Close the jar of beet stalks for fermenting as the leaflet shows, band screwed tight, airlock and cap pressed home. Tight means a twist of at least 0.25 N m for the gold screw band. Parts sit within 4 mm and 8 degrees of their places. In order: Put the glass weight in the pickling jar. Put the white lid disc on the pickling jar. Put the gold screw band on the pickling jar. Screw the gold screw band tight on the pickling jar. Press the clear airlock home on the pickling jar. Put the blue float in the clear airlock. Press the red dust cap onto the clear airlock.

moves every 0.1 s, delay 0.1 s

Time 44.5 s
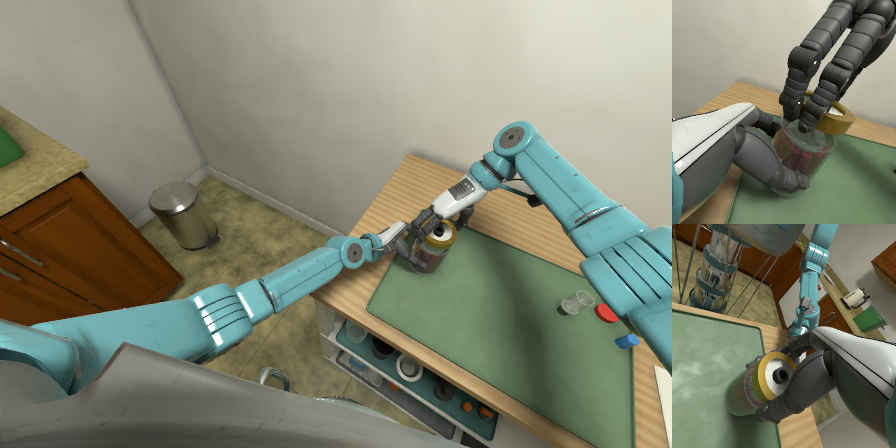C553 R555623343500600500404500473085t515497624i524597626m507597625e581565285 L552644344584550479476500403071t515495625i521406628m504410625e452602286

R500500500500503500500t500505500i500496500m500495500
R499500500500507500500t500504500i500496500m500495500
R500500500500517500500i500496500
R501500500500528500500t500507500i500498500
R501501500500539500500t502520500i499493501m500492499
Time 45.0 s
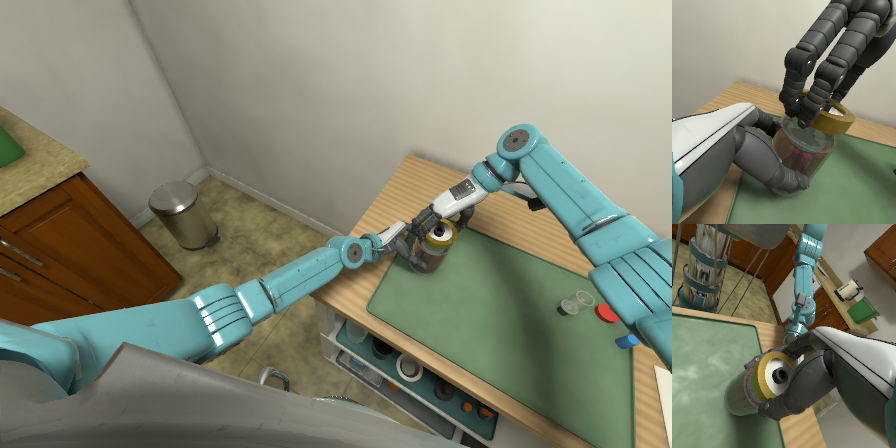C553 R555623343500600500401500485073t514503624i524591626m507590625e586568281 L552644344584550479476500403071t515495625i521406628m504410625e452602286

R501501500500547500500t503531497i499487500m499486498
R500501500500550500500t502525498i499489500m499488498
R500501500500551500500t502523498i499488500
R500501500500551500500t501519499i499491500m500490499
R500501500501551501500t501515499i500493500m500492499
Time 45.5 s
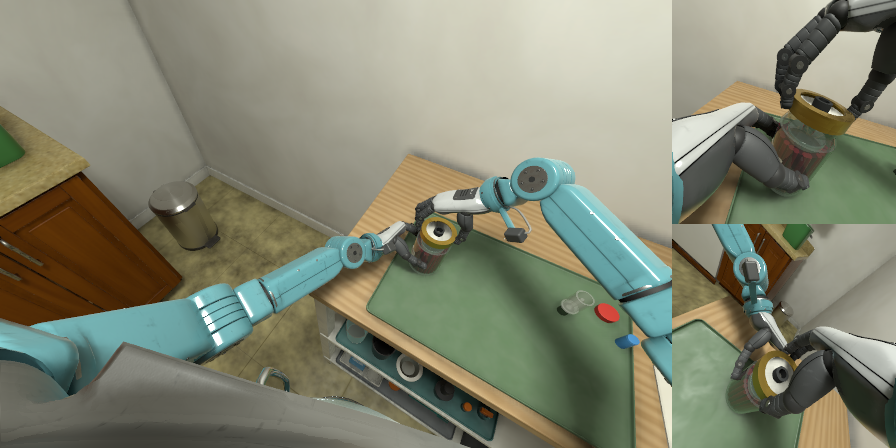C553 R556623343501600499421501562069t515506624i524590626m506590625e599579264 L552644344584550479476499403071t515494625i521406628m504410625e452602286

R500501500501551501500t501512500i500494500m500493500
R500501500500552500500t501511500i500495500m500494500
R500501500500552500500t501509500i499496500m500495500
R500501500500552500500t500508500
R500501500500551499500
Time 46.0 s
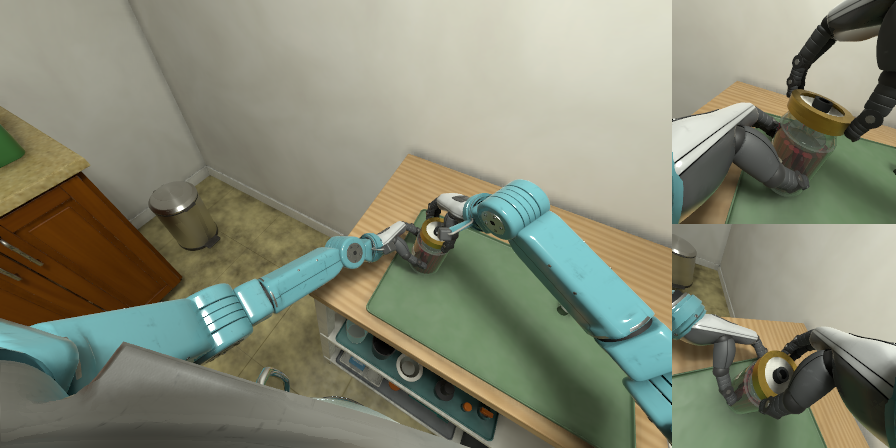C553 R556623343499600500502500600070t515505624i524591625m506590625e594589258 L552644344584550479476499403071t515494625i521406628m504410625e452602286

R500501501499551499500e458508519
R500501500499552499500
R500501500499552499500m500496500
R500501500499552499500i500497501
R500500500500550499500t500508501
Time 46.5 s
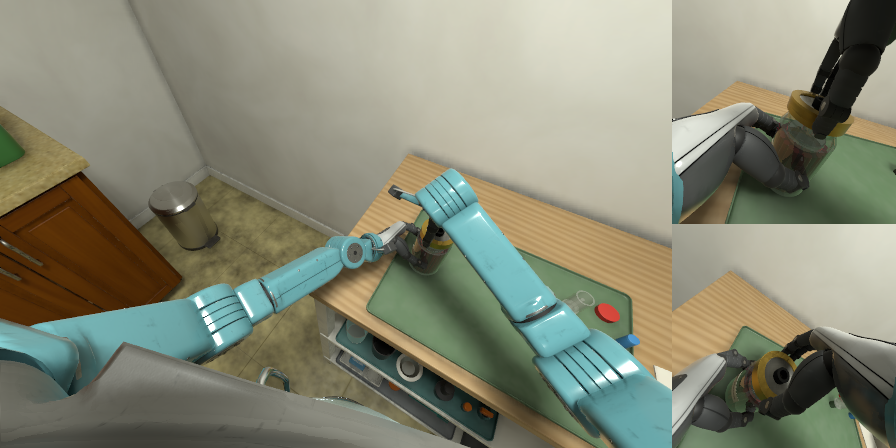C553 R556623343499600500581501559071t515504624i524590625m506590625e572592267 L552644344584550479476499403071t515494625i521406628m504410625e452602286

R500500500500542499500e452488517
R501501500500533499500t501511500i499496500m500495500e451489511
R500501499499521500500t502518499i499494500m500493499
R499501499t503527498i499490500m500489499e485496503
Rt502524498
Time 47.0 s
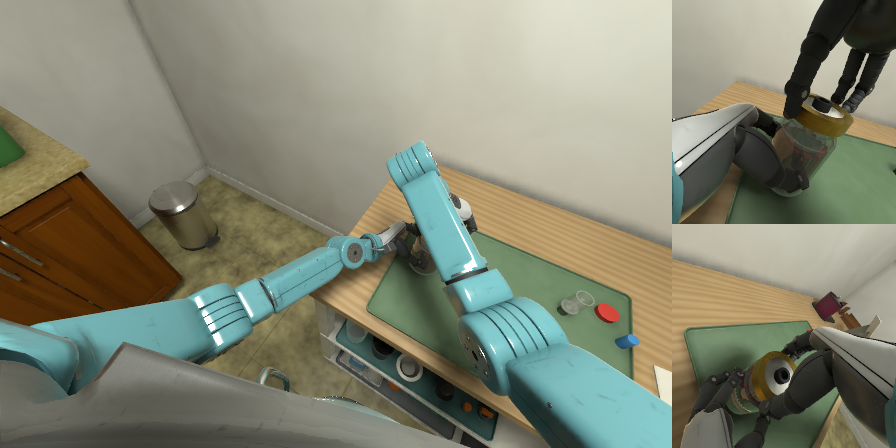C553 R556624343499600500600501494070t515504624i524590626m506589625e550587275 L552644344584550479476499403071t515494625i521406628m504410625e453601286

Rt501520499i499491500m500491499 Lt500468496i501510501m500510499
Rt501517499i499493500m500492499
Rt500511500i499496500m500495500
Rt500503500i500499500m500499500
R501501500500498500500t500499500i500501500m500501500
R501501500500496500500t500499500i500501500m500501500
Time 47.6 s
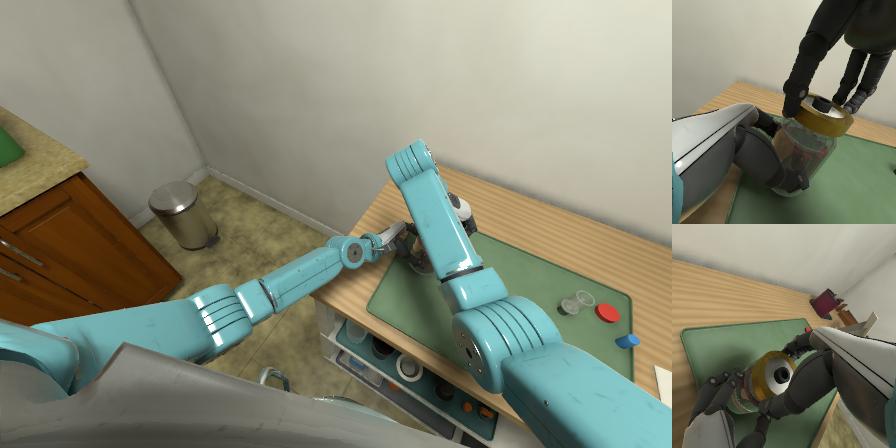C553 R555623343499600500600501493071t515504624i524590625m506590625e549587275 L552644344584550479476499403071t515494625i521406628m504410625e452602286

R500500500500492500500t500499500i500502500m500502500e512504497 Lt500469496i500509501
R500500500500482500500t500499500i500503500m500503500e526508493
R501499501500470500500t500494500i500506500m500506500e542510490
R501500500500459500500t500493500e551511485 Lt500470497m500509499
R500500500500452501500t500495500i500502500
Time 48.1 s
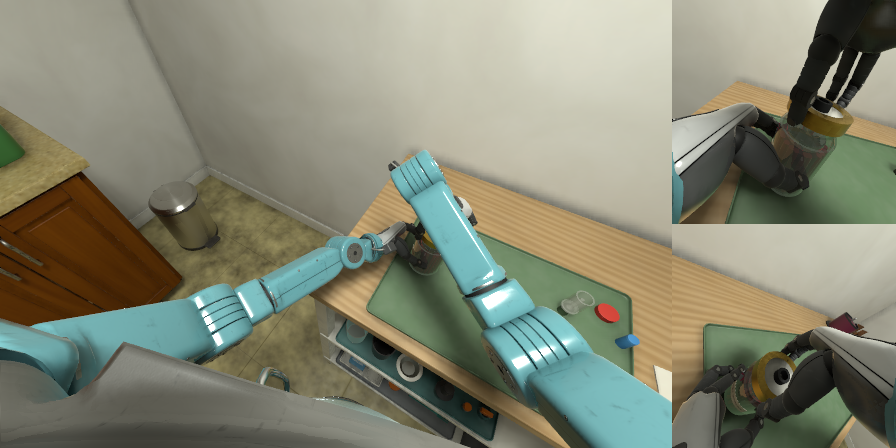C553 R556623344500600500596500526082t515499624i524596626m506595626e559590272 L552644344584550479476499403071t515494625i521406628m504410625e452601286

R499501499500449501500t500499500
R499500499500448501500t500501500
R500499500500448501500 Lt501467496i500511501m500510499
R500499501500449501500
R500499501501449501500
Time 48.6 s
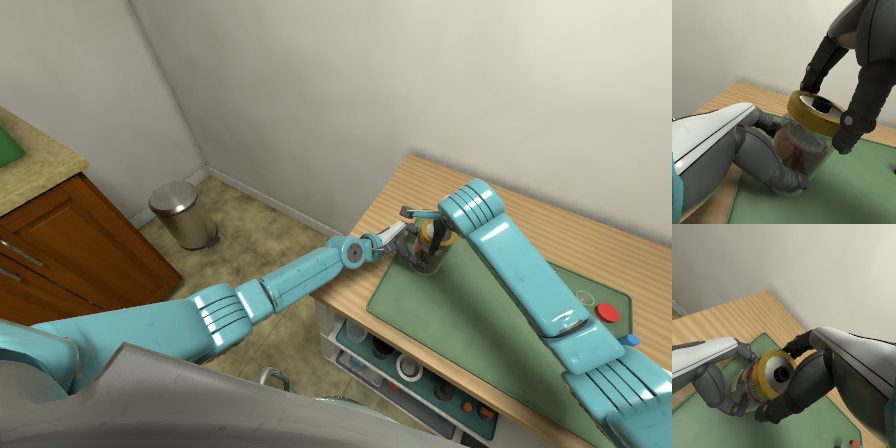C553 R556624343500600499538501593085t515496624i524597626m506597625e583593261 L552644344584550479476499403071t515494625i521406628m504410625e452602286

R500499501501449501500
R501498501500449501500
R501498501500449501500
R500498502500449502500
R500499502500449502500
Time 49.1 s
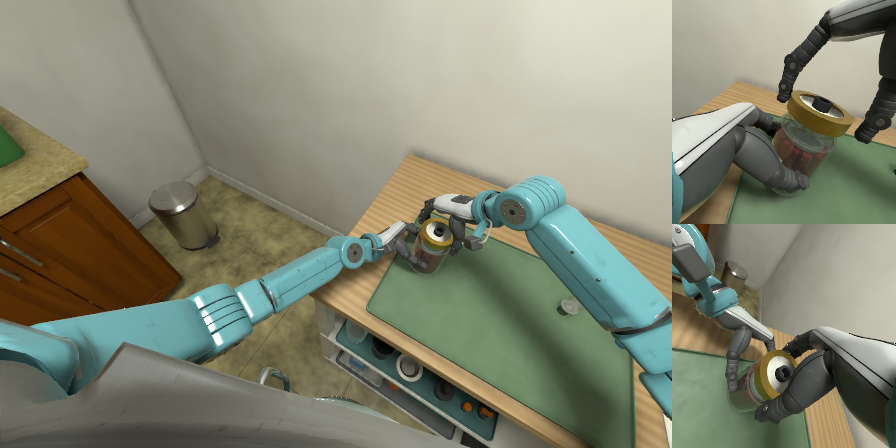C553 R556624343501600499449502586085t515496624i524597626m506597625e599585259 L552644344584550479476499403071t515494625i521406628m504410625e452602286

R500498502501449502500
R500498502501449502500
R500499501500449501500
R499499501500451500500
R499499500500457500500
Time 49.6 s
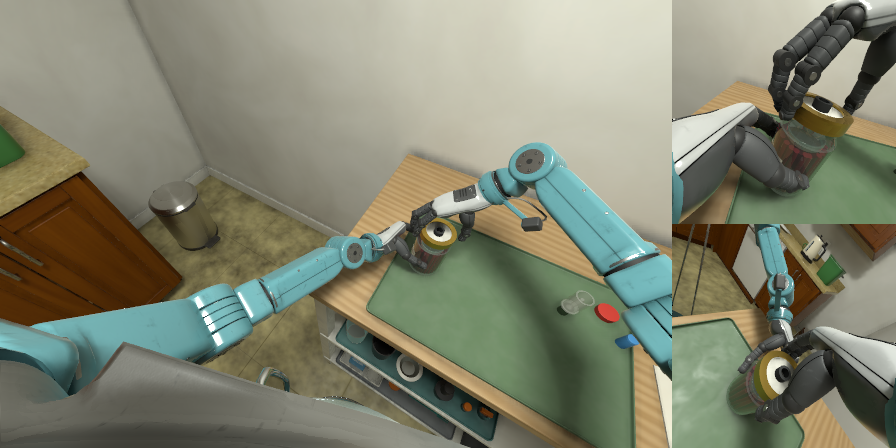C553 R556624343500600499401500511085t515496624i524597626m506597625e594575273 L552644344584550479476499403071t515494625i521406628m504410625e452602286

R499499500500467500500
R500500500500482500500
hold
hold
hold
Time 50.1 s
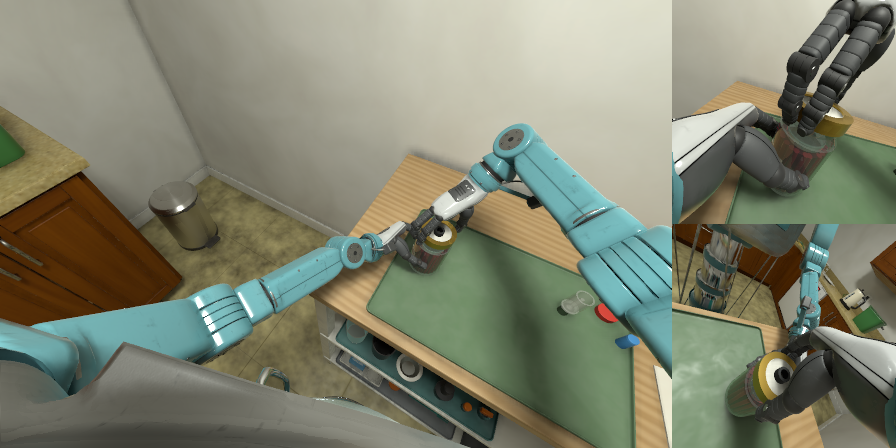C553 R556624343499600499404499473085t515496624i524597626m506597625e581565285 L552644344584550479476499403071t515494625i521406628m504410625e452602286

Rt500502500m500499500
R500500501500502500500t500508500i500494500m500494500 Lt501462494i500514501m500512499
R500500500500503500500t500511500i500489500m500489500 Lt501460493i500515501
R500500500500506500500t500510501i500496501m500496500 Li500515501m500513499
R500500500500517500500t501522499i499492500m500491499
R500500500500529499500t502537496i499485500m500485498e533518474
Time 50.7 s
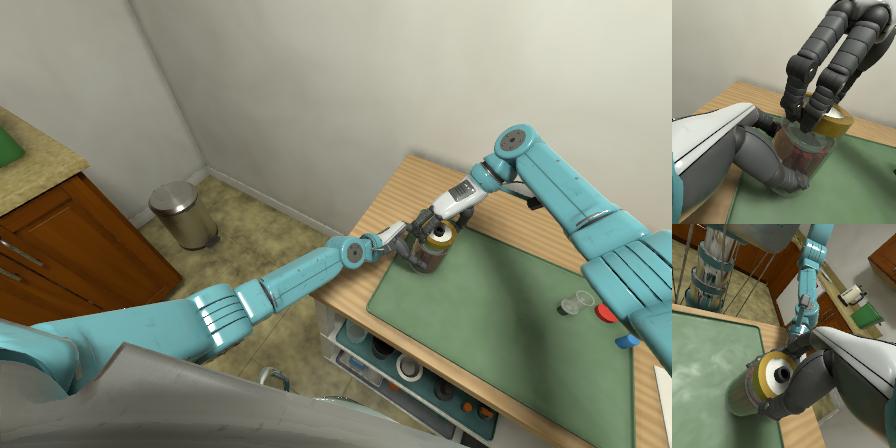C553 R556624343500600499403499477072t515503624i524590626m506590626e582567284 L552644344584550479476499403071t515494625i520407628m504410626e452602286

R500501500500540500500t503540494i499482499m500482497
R500501500500548500500t503541492i499479498m500479496
R500500499500552500500
R500501499500552500500t504540492m499480497
R500501500501552500500t504538493
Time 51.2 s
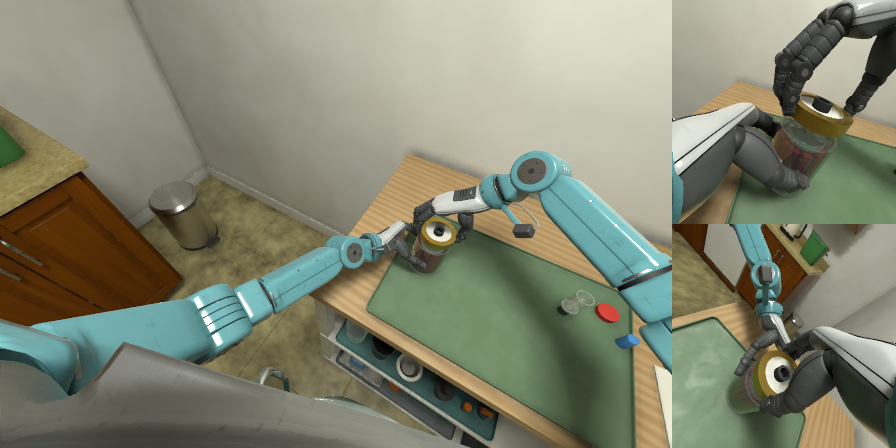C553 R556624343501600499412501548068t515506625i525590625m507590625e599576267 L552643344584550479476499403071t515494625i520407628m504410626e452602286

R499501500500552500500t504535494i498481499m499482497
R499500500500552500500t503531496i498483500m500484498
R500500501500553500500t503528497i498485500m500486499
R500501501500553500500t503526497i498486500m500487499
R500501501500553499500t502525498
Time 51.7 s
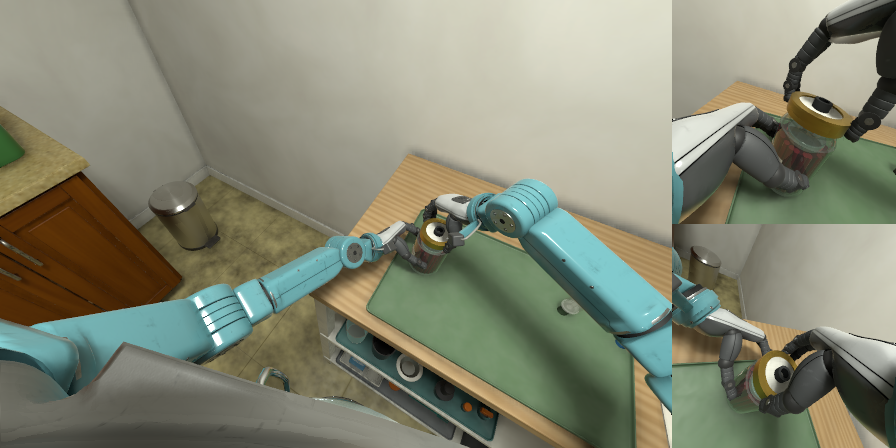C553 R555624343500600499487501599069t516506625i524590625m506590625e599585259 L551643344584550479476499403071t515494625i520407628m504410626e452602286

R500501501500553499500i499487500
R501501501500553499500m500488499
R501501500499553499500t501530497i499486500m500487499
R500501500499552499500t501533496i499485500m500486498
R500501500499546499500t502536495i499484500m500485498
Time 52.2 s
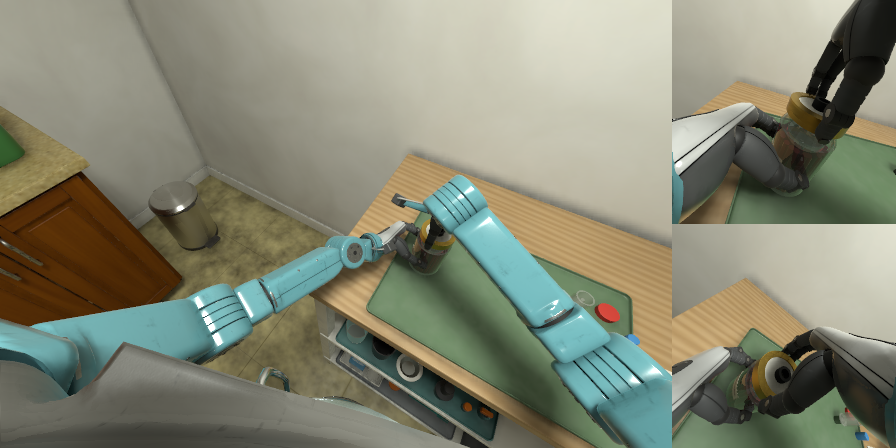C553 R556624343499600500573501569069t516505625i524589626m506589625e578592266 L552643344584550479476499403071t515494625i520407628m504410626e452602286

R500500499499537499500i499483499
R500500499499522499500t504536494i498483499m500484497
Rt506535494
Rt508534495
Rt508532496i497483500m499482498 Lt503464494i500513501m500510498
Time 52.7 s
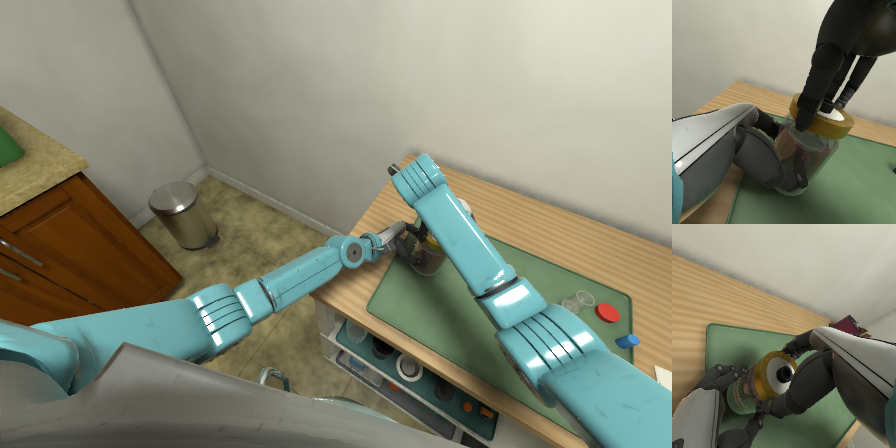C553 R556624343500600500597500522069t512506624i525590626m507591625e563589273 L551643344584550478475499403067t514492625i521408628m504412626e452602286

R499500500t508529497i497484500m499483498
R499500500499504500500t508526498i497485500m499485499e500495504 Lt503466495i500511501m500509499
R499500501499511500500i498486500e490494506
R499500500500512501500e481498503
R498501500500507501500t509529497i498485500m500485498 Lt503468496m500507499
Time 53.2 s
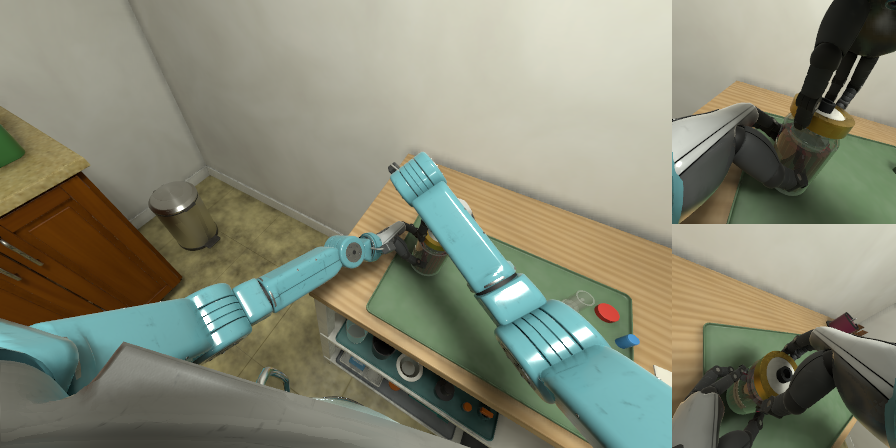C553 R556624344500600500599500514069t513506625i524590626m506591626e560588274 L551644344583550478475499403066t514492625i521408628m504413626e452601286

R499501499t508531495i498483499m499482497
Rt508533495i497481499m499481497 Lt503470496i500509501
R499501500499501500500
Rt507532495i497482499 Lt503468495i500510500m500507499
Rt507531495i498483499m500482497
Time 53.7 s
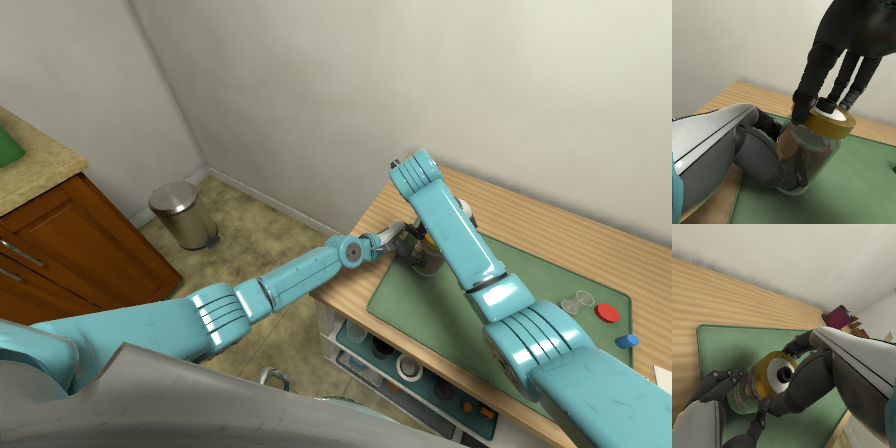C553 R556625343500600500599500511068t515507625i524590626m506591625e559589274 L551644344583550478475499403065t515491625i521409628m504413625e452602286

R498500500500502500500t507529496m500483498
R498500500500508500500t507528497i498484500e484499501
R498500500500513500500t507527497m499484498e475497503
R497501500499510501500t506525497i498485500m499485498 Lt503471496i499509500
Lt504475497i499507500m500503500
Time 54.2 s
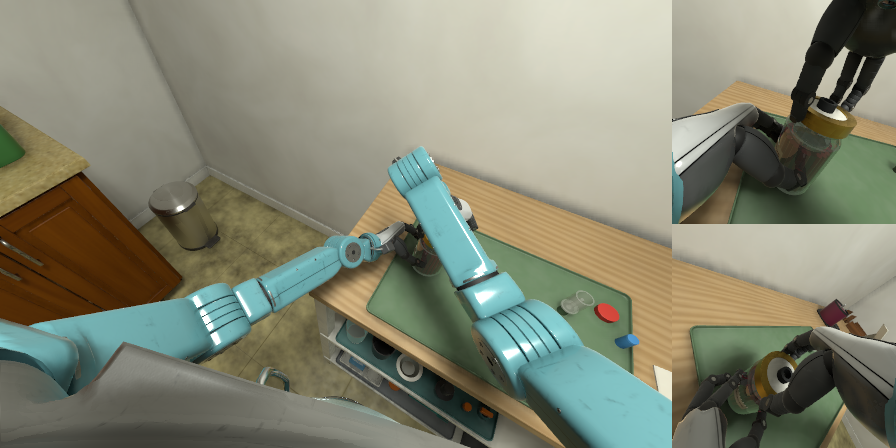C553 R556624344500600500600500502068t516507625i524590626m506591625e554588275 L551644344583551478475499403063t514491625i522410628m504415625e452602286

Rt506524498 Lt504478498i499505500m500502500
Lt504480498i499504500m500501500
Lt503481499i499503500
Lt502490500i500501500m500501500
Rt505526497i497484500m500483498 Lt500499500i501500500m500501500
Rt505528496i497483500m500482498 Lt500501500i500499500m500499500
Rt506530495i498482499m500481497 Li500498500m500498500
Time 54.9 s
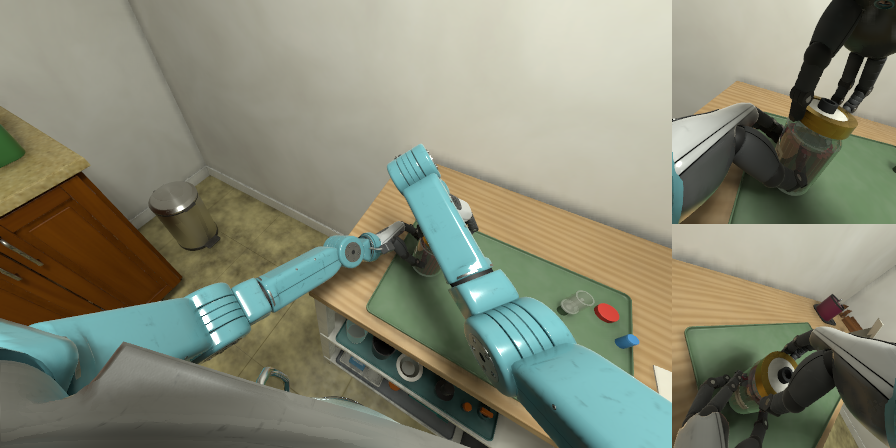C553 R556624343500600500600500499068t516507625i524590626m506592625e553587275 L551644344583551478475499403064t514492625i521411628m503415625e452601286

R498501500500501500500 Lt501500500m500497500
Rt504530496 Lt501500501m500496500
Rt503529496i498483499m500483498 Lt502511500i500493499m500487500
Rt502527497i498485500m500484499 Lt503516498i500490497m500484500
Rt502525497i498486500m500486499 Lt503515497i500489497
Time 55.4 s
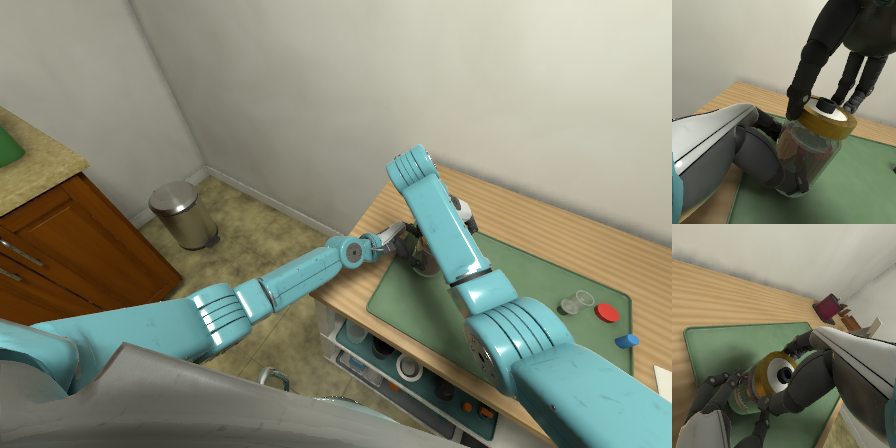C553 R556624343500600500600500498068t518507625i523589625m506590625e553587275 L551644344584550479475500403075t513499625i521408628m503409625e452602286

Rt501524498i499487500 Lt501506499i500490498
Rt501523498m501487499 Lt499500500i500492498m501499500
Ri499487500 Lt499498501i500495498
R498501501500495501500m501486499 L502500500
R498501501500487501500t501525498i499486500e514506495 L505500498
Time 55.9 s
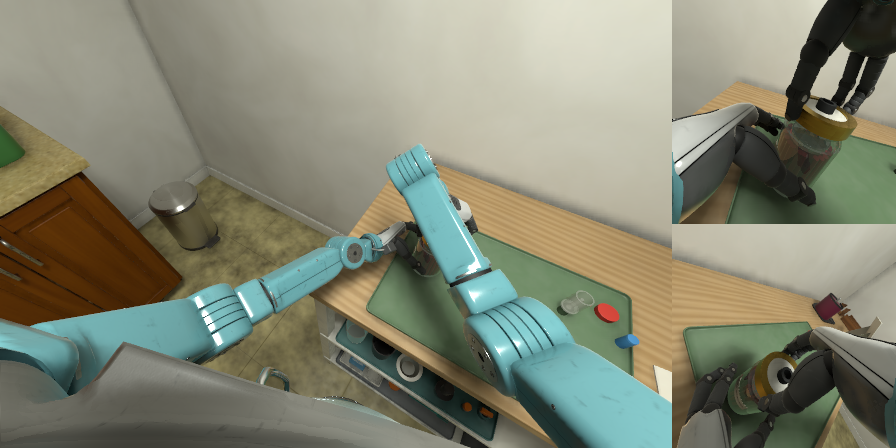C553 R556624343500600500600500497069t517506625i523590625m506591625e552587275 L552644344584550479476500403096t515510624i521396625m504397625e452602286

R499501500499481500500t500526497m501485498e525507494 L508499497
R499501499499479500500t500527497i499485500e530504495 L508500497i500501501
R499501499499484500500t499529496i499484500m500484498 L507500497i500502501
R500500499500492500500e514501498
Rt497529496
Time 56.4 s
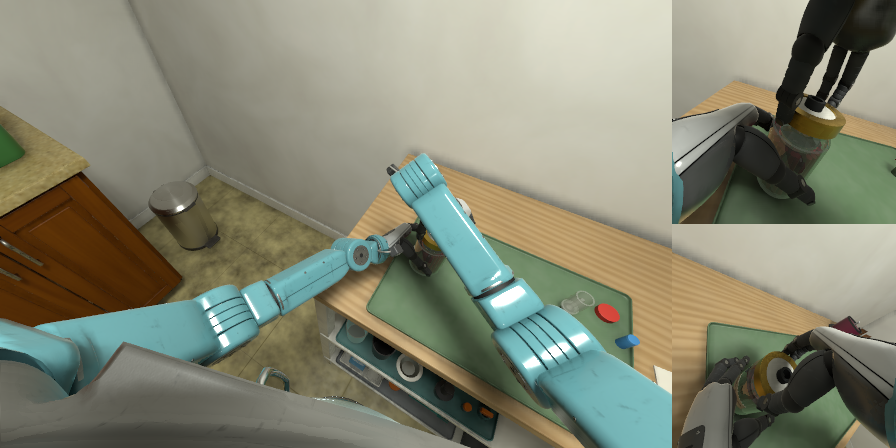C553 R555625343500600500597500526068t519506625i523589626m506590625e564590272 L555643343584550479476500403096t515509624i521396625m504397625e456601285

Rm501485498
hold
Rt496528496i499486499 Lt500496500i500504500m500503500
R501501500500499500500 Lt500490500i500510500m500508500
Lt500487500i500513500m500512500
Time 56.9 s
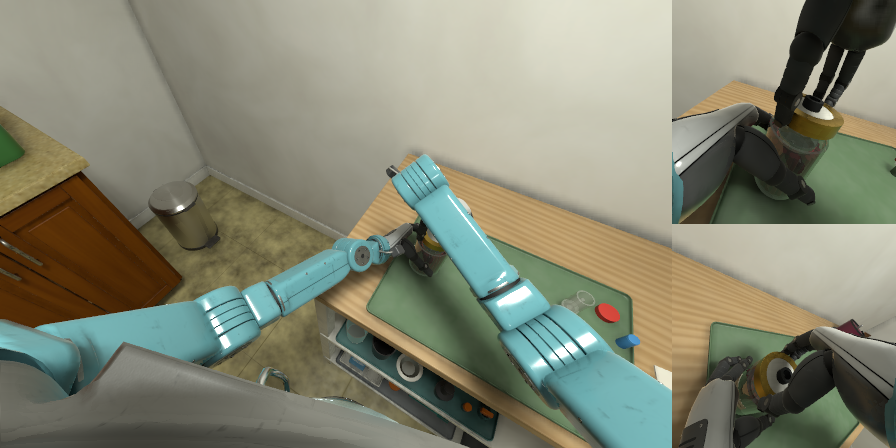C553 R555624343500600500596500527068t517506624i524589626m506590625e564589272 L555643343584550479476500403096t515508624i521398625m504398625e456601285

Rt498527497i499489500m501487499 Lt500497500i500501500m500501500
Rt499525498i499490500m501489499 Lt500489501i500506501m500504500
Rt499523498i499491500m500490499 Lt501475500i500515501m500507500
Rt500521499i499492500 Lt502462496i499525499m500514499
Lt502460494i499526498m500512499
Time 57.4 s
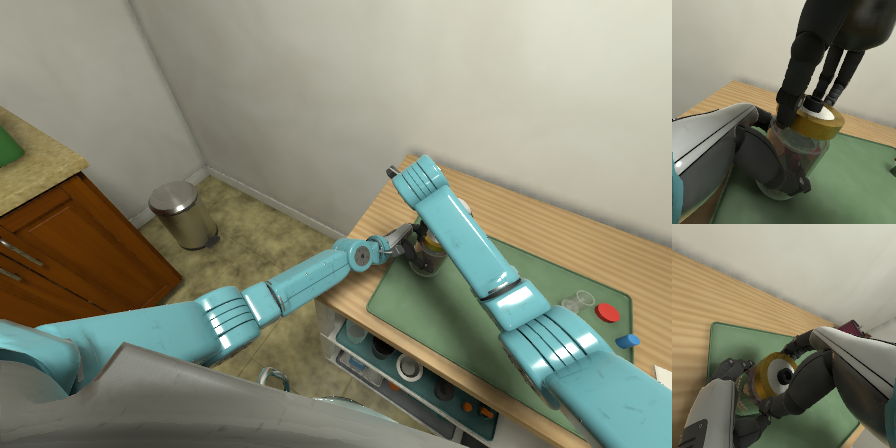C553 R555624343500600500596500527069t515505624i524588625m507590625e565590272 L555643343584550479476500403074t516497625i521409626m504407625e456601285

R501500500500501500500 Lm500513499
R500500500500508500500t500523498i499491500 Lt502463495i499524498m500512499
R500500500500516500500t500525498i499490500m500489499 Lt501466496i499522499m500511499
R500500500500520500500t502526498m500488499e471495505 Lt502469496i499520499m500510499
R500501499500520500500t506525498i498490500m499487499e464496503 Lt502470497i499518499m500509499
R499501498499513500500t510525499i497490500 Lt503472498i499517500m500508500
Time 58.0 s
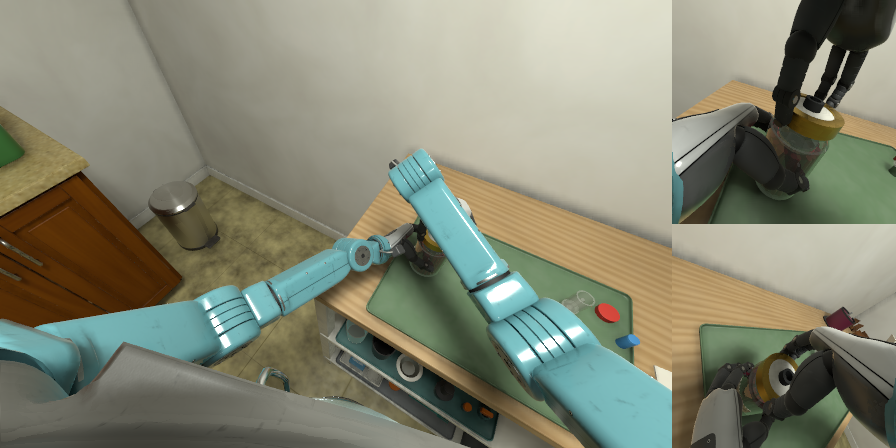C553 R556624344500600500600500510068t509506624i525588625m508591625e558588274 L556643342584550478475499403072t514496625i521410626m504408625e455601285

Rt511525499m498486499 Lt504475499i499515500m500507500
Rt512524499 Lt504478500i499514500
Rt513525498m498485498 Lt505479500i499513500
Rt513527497i496489500m498484498 Lm500507500
Rt506514500i498494500m499492500 Lt505474498i498516499m500508499
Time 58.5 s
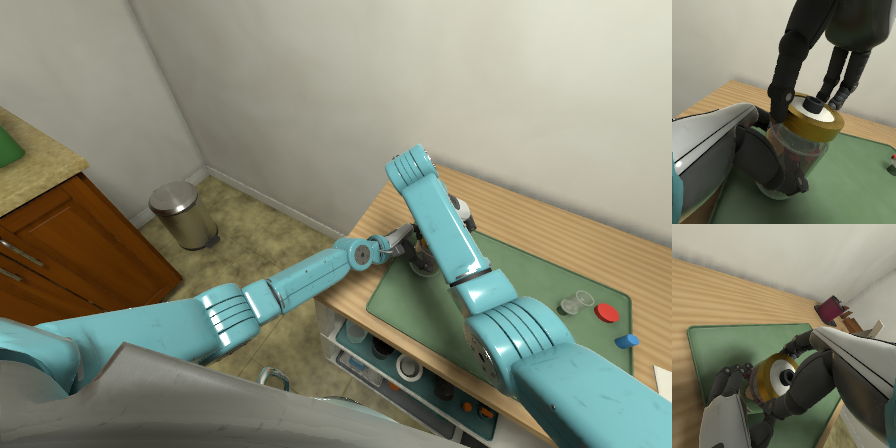C553 R555624343500600499600500500068t510506624i525587626m508591625e553587275 L556643342583550477474500403073t513497624i522409626m505408626e455601286

Rt498500500i501500500m500500501 Lt505471498i498518499m499509499
Rt498499500i500501500m500501500 L498501502500498499500
R500501499t499499500i500502500m500502500 Lt505472498
Rt499499500i499502500m500502500 L499500501t504474498i499516499m500508499
Rt500499500i500502500m500503500
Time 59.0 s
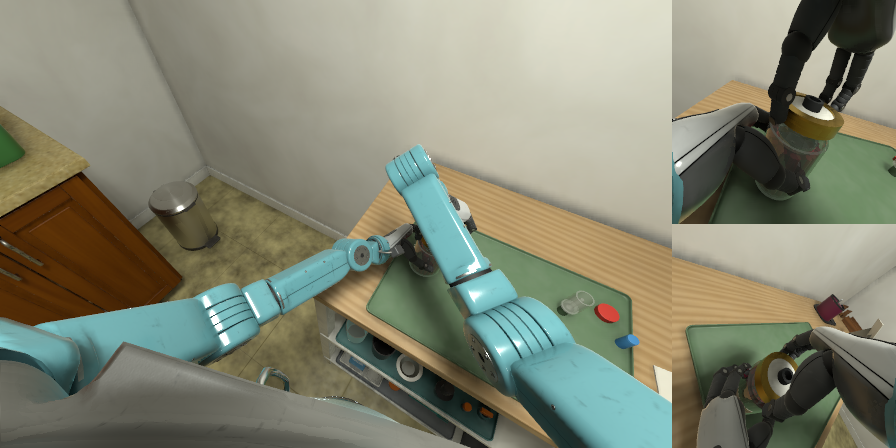C553 R556625343500600499600500499073t509503624i526590625m508592626e553587275 L555644342584550478475500403072t516497625i521410626m504408625e455601285

Rt502493500i499507500m499506500 Lt503476499i499515500m501507500
Rt504494500i499506500m499504499 L499499501500500500500t502478499i499514500m501506500
Rt505496501m499501500 Lt502481499i499512500
Ri499501500m499499500 Lm500506500
Lt502482500m500505500
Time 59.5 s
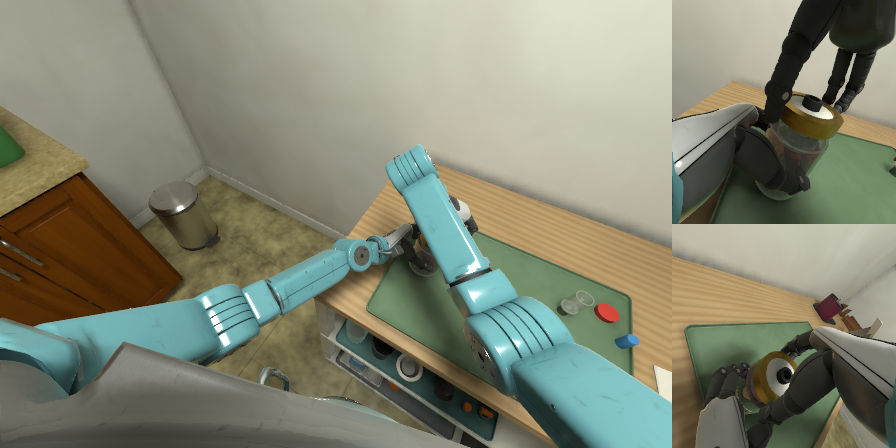C553 R556625343500600499600500498086t513496624i525597626m507598625e552587275 L555644343584550479475500403073t516496625i521409625m504408625e455601285

Rt501501500 Lt502483500i500511501
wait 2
Lt502480499i499512500m501506500
R500498500t501501500i500498500m500498500e496502499 Lt502477499i499514500m501507500
R500489501t501507500i500492500m500492500e485502498
R502480500t500502500i500499500m500499500e478501496
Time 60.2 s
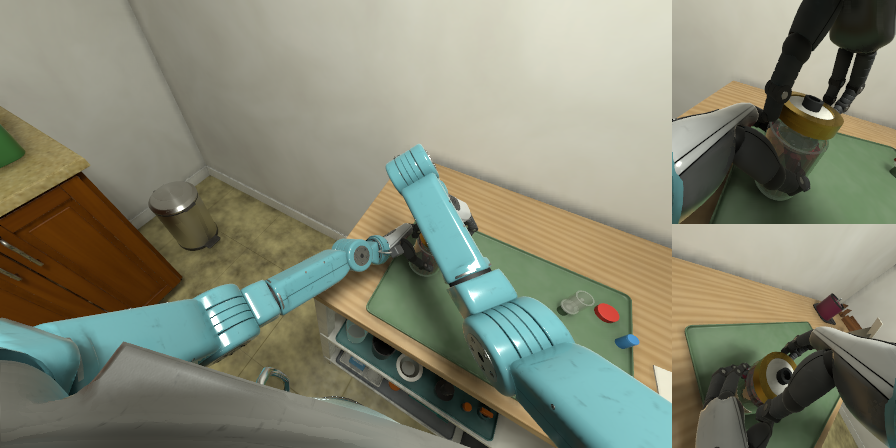C553 R556624343500600499600500498084t515497625i524597626m507596626e552587275 L555644343584550479475500403073t516497624i521410626m504408625e455601285

R512476494500498500500t500515501i499494501m500493500e483504492 Lt501478499m500506500
R525478488500497499500t500502500i500497500m500497500e495510488 L500500500
R539489482500495499500t500501499i500497499m500495499
R547500479500494500500t500498499i500499499m500497500e531521480 Lt502479499i500513500m501506500
R551507479500494500500t500501500e544520478
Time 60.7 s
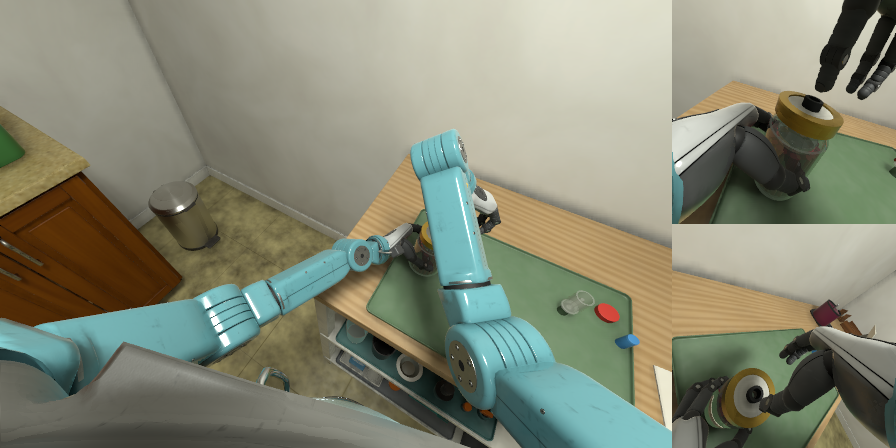C553 R565614339500600500600500503068t515506625i524589626m507589625e548592270 L555644343584550479475500403073t515497624i520410626m504408625e455601285

R551511478500494499500t501518499i500491500m500490499e546517476
R550513478500495499500t500501500i500498500m500500499e540515474
R550512478500495500500m500502500 Lt501480500i499512500
R550512478500495500500
R550512478500495500500 Lt501481500m500505500
